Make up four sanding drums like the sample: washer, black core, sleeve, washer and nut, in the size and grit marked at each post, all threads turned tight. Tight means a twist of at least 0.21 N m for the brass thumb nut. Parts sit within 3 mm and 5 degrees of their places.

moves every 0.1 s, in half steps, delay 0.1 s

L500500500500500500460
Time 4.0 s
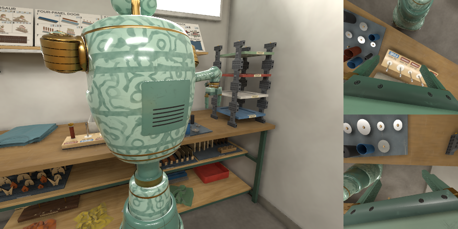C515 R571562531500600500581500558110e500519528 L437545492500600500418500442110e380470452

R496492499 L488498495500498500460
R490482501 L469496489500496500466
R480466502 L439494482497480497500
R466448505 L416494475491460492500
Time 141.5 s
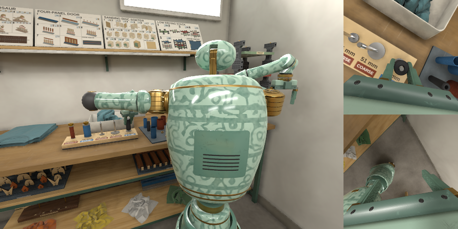C515 R654548485500600501600500492110e591521506 L425593531474591531578501562031e409536448

hold
hold
hold
L502500499500500500512
hold
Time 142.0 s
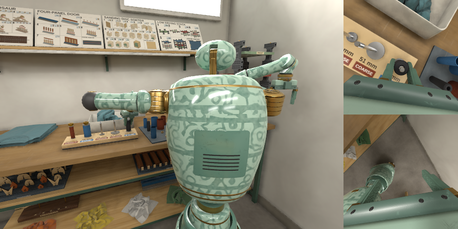C515 R654549485500600501600500492110e591521506 L425593531474591531578501563035e409536448

hold
hold
L499486498
L499466498
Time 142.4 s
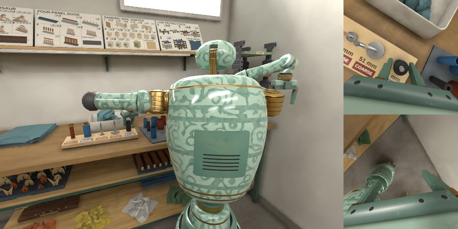C515 R654549485500600501600500492110e591521506 L425593531474591531578501562043e409536448

L500436500
L502410499
L516416493497500497504
L542452482489500493500
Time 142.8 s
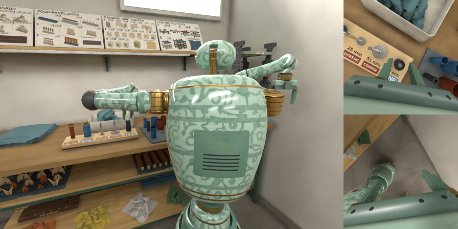C515 R654548485501600501600500492110e591521506 L427577530475592531578500562047e409535448

L571490473483502487500
L596520465477502482500
L608534458475502481500
L612538455472504480500
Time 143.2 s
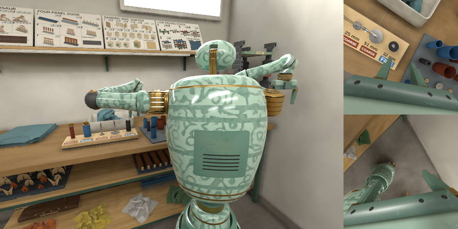C515 R654549485501600501600500492110e591521506 L444579524485597518579500561047e410536455

L610538456472504480500e512508551
L608538456474502479500
L593530461480502485500
L567522472489500491500
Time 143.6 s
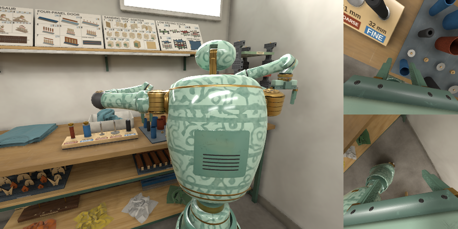C515 R654549485501600501600500492110e591521506 L466586515498600502580501560047e413538466

L541512484
L520506491
L509504495
hold
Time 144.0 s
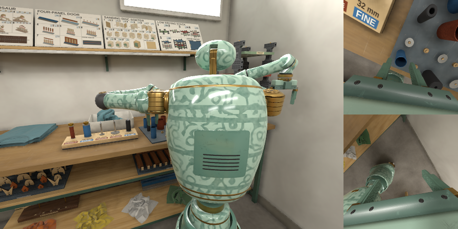C515 R654549485500600501600500492110e591521506 L471588513500600500580500560047e414539469

hold
hold
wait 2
L503514497
L505530496499502498500
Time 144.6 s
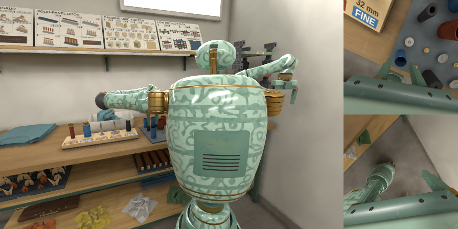C515 R654548485500600501600500492110e591521506 L471589513500600500580500560047e414540469

L503546497
L501552497500500500500
L499542498
L499526498
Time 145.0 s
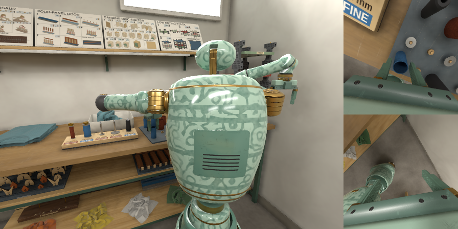C515 R654549485500600501600500492110e591521506 L472599513500600499580500559047e414543469

L500514500
hold
L500502500
L501500497500500500484
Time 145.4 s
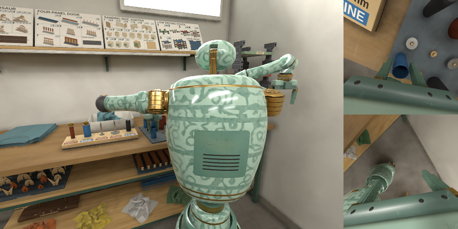C515 R654548485500600501600500492110e591521506 L472601513500600499580500559047e414543469

hold
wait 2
L500496500500500500496
L500478500
L500456500
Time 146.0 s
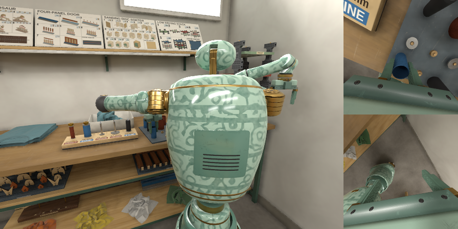C515 R654549485500600501600500492110e591521506 L472601513500600499580500559035e414543469

L500424500
L497402499
L488394502
L473404507
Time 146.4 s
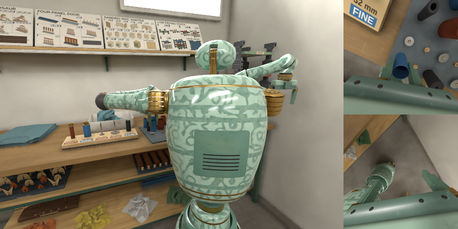C515 R654549485500600501600500492110e591521506 L472584513500600500580500559035e414538469

L440432515500498500500
L411460525500496500500
L394474528
L390478530
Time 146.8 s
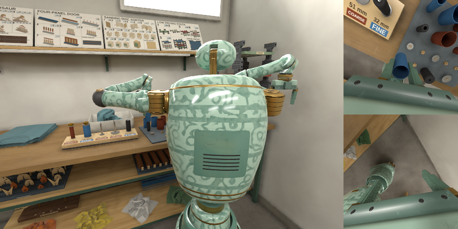C515 R654549485500600501600500492110e591521506 L458571517501600500579499561035e411535462

L392480529501496502500
L397482527
L421486522
L448490515
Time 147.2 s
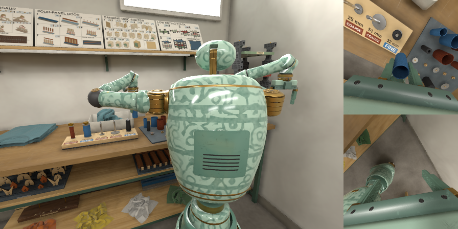C515 R654548485500600501600500492110e591521506 L436567523501600500578499562035e410534458

L471496507
L484498503
hold
hold
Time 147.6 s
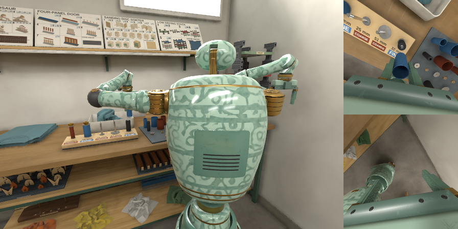C515 R654548485500600501600500492110e591521506 L431566524501600500578500562035e410534458

hold
hold
hold
L492504509
L483514520
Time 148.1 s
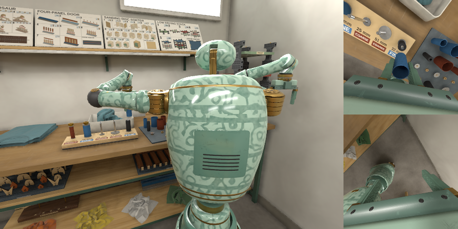C515 R654548485500600501600500492110e591521506 L430567525500600500578500562035e410534458

L479528526
L480536523501500502500
L487532513
L497520503
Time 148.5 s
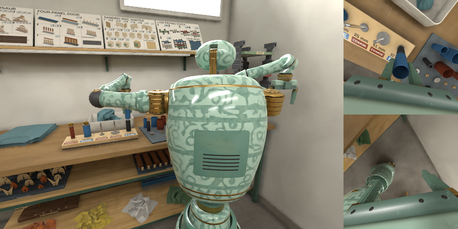C515 R654549485500600501600500492110e591521506 L426573529500600500578500562035e411535460

L499514498
L499512498
L500514500
L502516499
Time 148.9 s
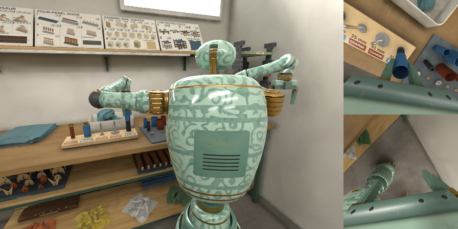C515 R654548485500600501600500492110e591521506 L426577529500600500578500562035e411536459

L499524498
L499528498
L499532498
L500532500
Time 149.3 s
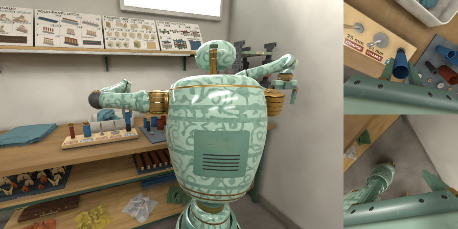C515 R654548485500600501600500492110e591521506 L426582529500600500578500562035e411537459

L502532499
L500532500500500500500
L499532498
L499530498
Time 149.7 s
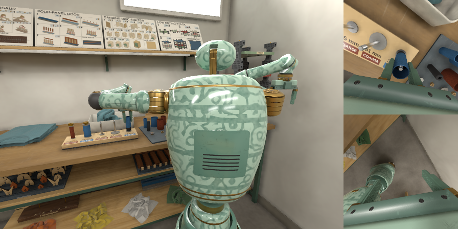C515 R654548485500600501600500492110e591521506 L426590529500600500578500562035e410538458

L499526498
L502520499
L502514499
L500508500
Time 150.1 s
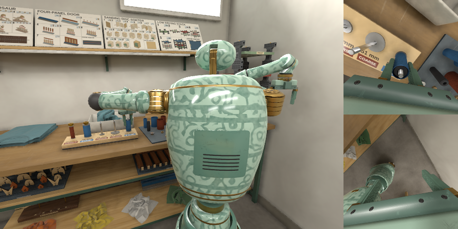C515 R654548485500600501600500492110e591521506 L427594529500600500578500562035e410538458

hold
hold
hold
L500502500500500500512
hold
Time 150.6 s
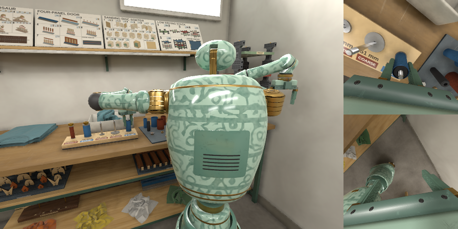C515 R654549485500600501600500492110e591521506 L426595529500600500578500562047e410538458

hold
L499498498
L499486498
L499466498
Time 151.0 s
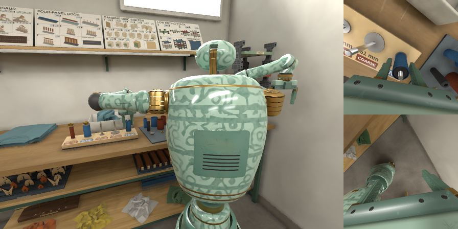C515 R654549485500600501600500492110e591521506 L426594529500600500578500562047e410538458

L500440500
L502414499
L515410501500502500503
L539432504500504500500e506488525
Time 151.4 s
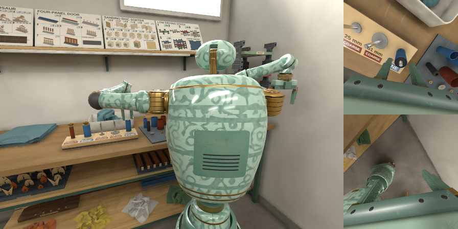C515 R654548485501600501600500492110e591521506 L427579529500600500579500562047e411536459

L568462509498506501500e512490538
L593486514498510501500e515494546
L606500516500514500500
L611504517500514500500
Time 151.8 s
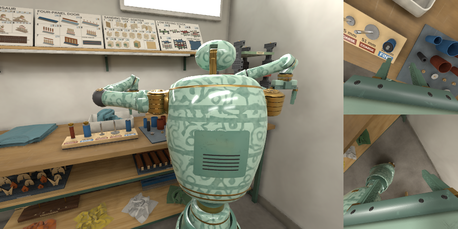C515 R654549485501600501600500492110e591521506 L445574532499600500583501556050e414535468

L611502517499514498500
L612502516499514498500
L611504517500514500500
L611510517502514499500
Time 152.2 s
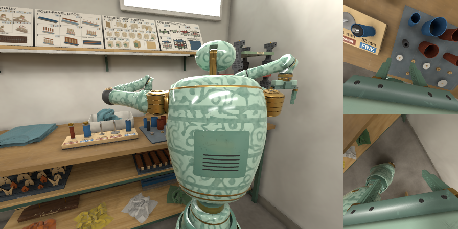C515 R654548485501600501600500492110e591521506 L468575536499600499588501548050e421536483

L608518515501514497500
L606528514501514497500
L599538514500512500500
L593548514500510500500
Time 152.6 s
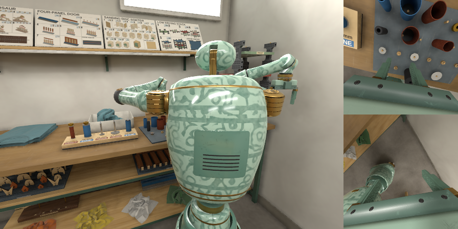C515 R654548485501600501600500492110e591521506 L490581540499600500592501539050e433539497

L575544511499508498500
L552532506501504497500
L531518505
L516508503
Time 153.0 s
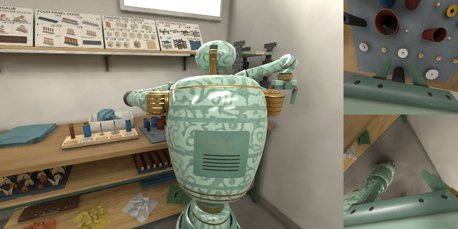C515 R654549485501600501600500492110e591521506 L502588542500600500593500536050e441543503

hold
hold
L499500498
hold
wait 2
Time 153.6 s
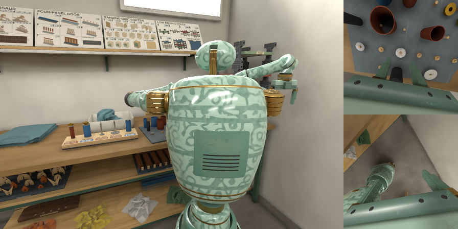C515 R654549485500600501600500492110e591521506 L503588542500600500593500536050e442544503

L498520501
L497544503
L497570503
L498582501
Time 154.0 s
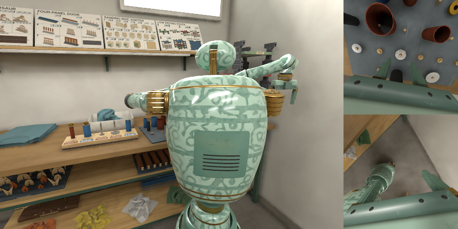C515 R654549485500600501600500492110e591521506 L502597542500600500593500536050e442548503

L499570498
L501548497
L499526498
L499514498
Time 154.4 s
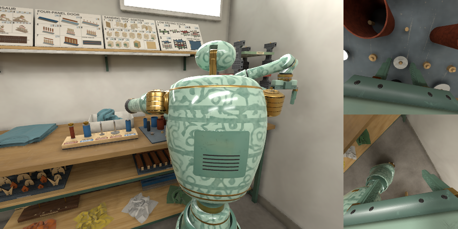C515 R654549485500600501600500492110e591521506 L502608542500600500593500536050e442554501

hold
hold
L500498500500500500474
hold
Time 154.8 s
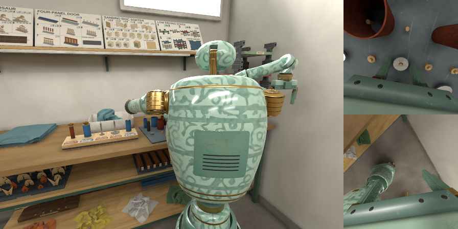C515 R654549485500600501600500492110e591521506 L502609542500600500593500536038e442555501

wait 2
L501496497
L501480497
L500460500
L500428500
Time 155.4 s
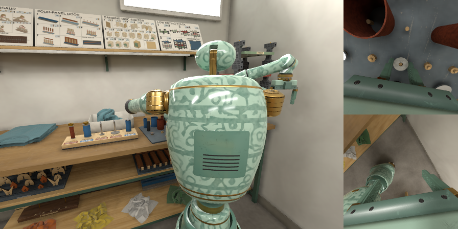C515 R654549485500600501600500492110e591521506 L503606542500600500593500536038e442553502

L497406499
L485398494
L470408491
L440430484
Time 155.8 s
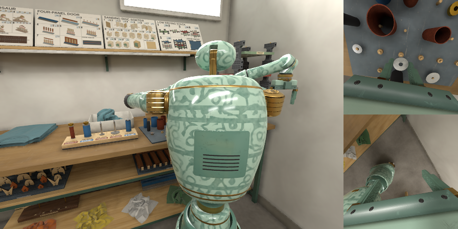C515 R655549485500600501600500492110e591521506 L500588542500600500593500536038e439542502

L412452476498498501500
L396468473500496500500
L394476471
L394482471498498501500
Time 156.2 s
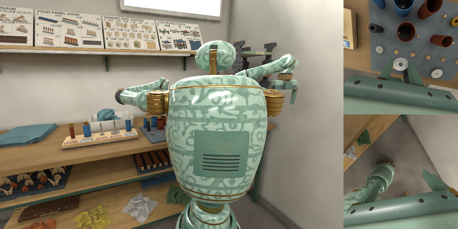C515 R654548485500600501600500492110e591521506 L483578537500600501593499537038e426537489

L394488471498498501500
L392492472
L392496472501498502500
L391500470
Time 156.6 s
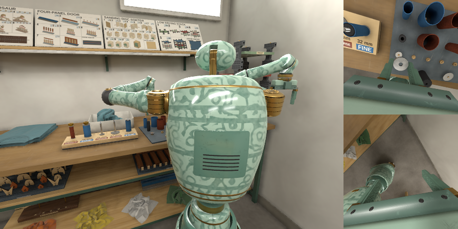C515 R654549485500600501600500492110e591521506 L460576531501600500592499538038e415535472

L394500471499496503500
L396500473
L405500474
L428500479
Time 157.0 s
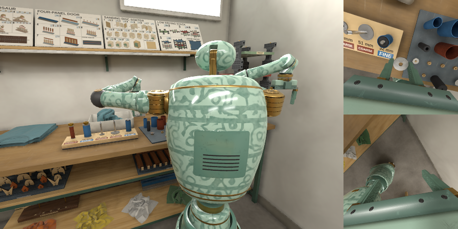C515 R654549485500600501600500492110e591521506 L439576525500600500592500540038e410535458

L454498488
L477498495
L489498497
L495500497
